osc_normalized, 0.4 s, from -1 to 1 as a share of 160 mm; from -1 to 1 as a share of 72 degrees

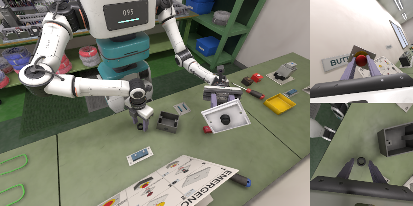R 433 -115 23, 0 0 -100, 94 35 0, 58. L 688 45 317, 56 -76 34, -75 -64 -20, 41. Base. Camera 782 -267 638, -54 36 -76, 53 85 3

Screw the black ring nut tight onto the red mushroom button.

[0.000, 0.000, -0.031, 0.000, 0.000, 0.000, 0.09, 0.000, 0.000, 0.000, 0.000, 0.000, 0.000, 0.53, 0.000, 0.000, 0.000]
